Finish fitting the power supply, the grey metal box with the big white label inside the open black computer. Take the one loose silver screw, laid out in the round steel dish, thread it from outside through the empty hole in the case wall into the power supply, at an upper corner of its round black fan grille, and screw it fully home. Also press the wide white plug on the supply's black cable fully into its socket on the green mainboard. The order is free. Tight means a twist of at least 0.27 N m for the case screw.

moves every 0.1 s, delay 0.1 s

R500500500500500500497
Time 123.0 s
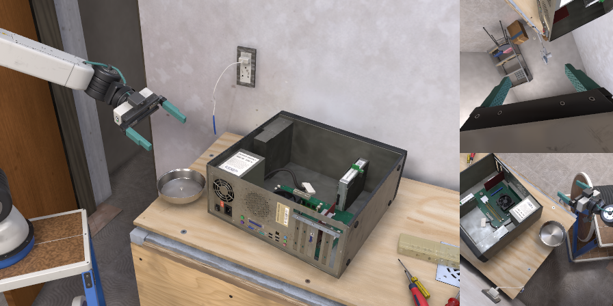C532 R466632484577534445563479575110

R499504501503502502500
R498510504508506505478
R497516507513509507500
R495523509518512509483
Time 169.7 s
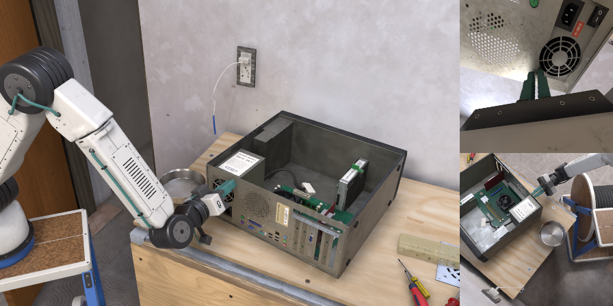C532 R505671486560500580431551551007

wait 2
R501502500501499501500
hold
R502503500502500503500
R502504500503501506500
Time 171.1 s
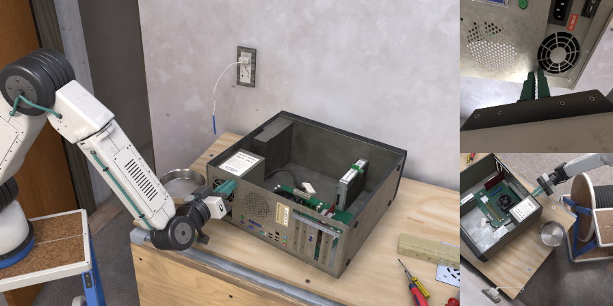C532 R505671486559499581425537555007

R502507499504500508500
R502507500504501508500
R502507500502501508500
hold
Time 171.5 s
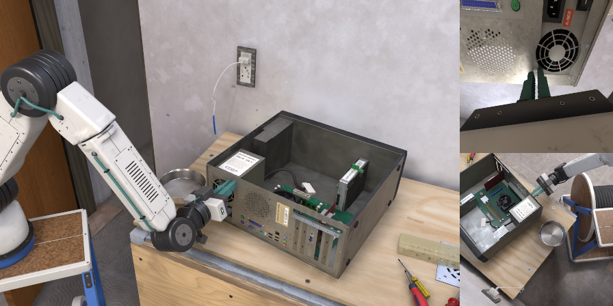C532 R506671485559497581423527557007

hold
hold
R502508500500501504500
R502508500501501506500
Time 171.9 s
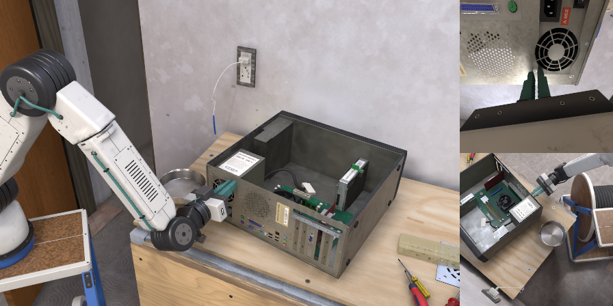C532 R506671485559498581422524558007

R502508500501500505500
R502508500500500504500
hold
hold
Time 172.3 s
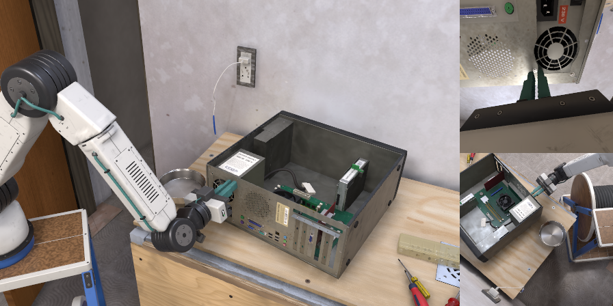C532 R506671485558497581421519558007

R501508500498501503510
R501507500498501503508
R501504501
R500502500
R498498498
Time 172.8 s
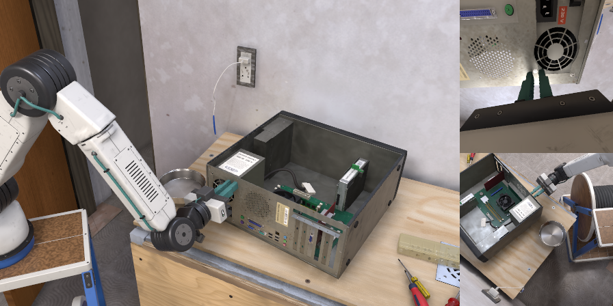C532 R506671485559499581421518558016

R496497495
hold
hold
R499500500
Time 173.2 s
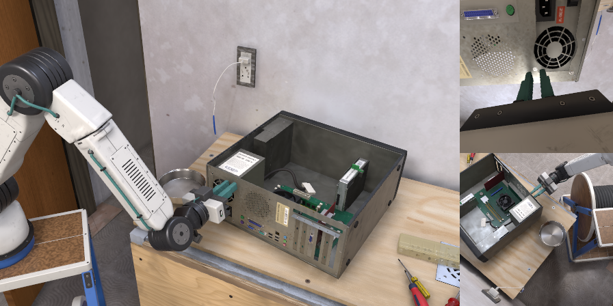C532 R505670484559500581421518558015

hold
hold
hold
R496487494500499500500
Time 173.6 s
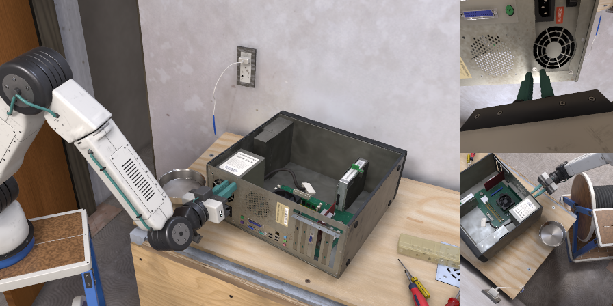C532 R504671484559500581421518558015

R492473490498497499500
R492461495491492498500
R496457504485487497500
R501464511481484495500
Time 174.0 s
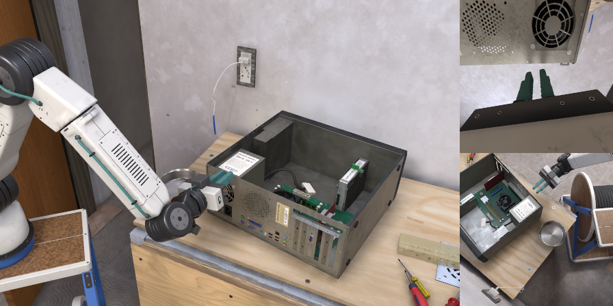C532 R502658482552507585416524549015

R506476517480482493508
R510486519479482492500
R513492518479482492515
R515496517480483491500
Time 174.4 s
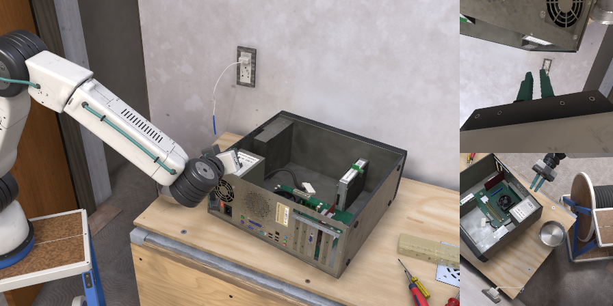C532 R505648489530530590412544515015

R516499516480483490519
R518501514480483489500
R521503513480484489506
R524505512480485488500
